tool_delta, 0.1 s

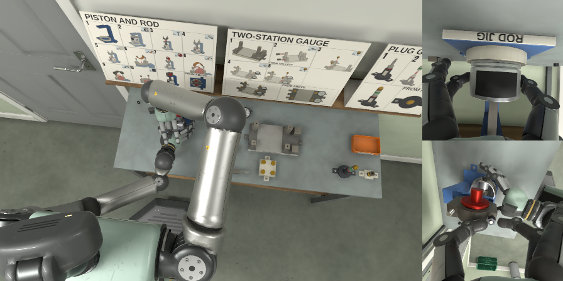R -166 1091 395, -1 100 1, 17 1 -99, 15, tips 0 -17 129, 23 103 129, 0 15 131, -23 100 132. L -159 1251 428, 12 50 86, -99 -1 14, 77, tips 0 52 145, 23 -78 145, 0 -43 144, -23 -77 145. Base. Camera 1307, 0 96 27, 100 0 0

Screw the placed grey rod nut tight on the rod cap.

R500500500500499450500t500500500i500500500m500500500r500503497 L500500500500500500485t500485500i500499500m500521496r500500500 B500500500
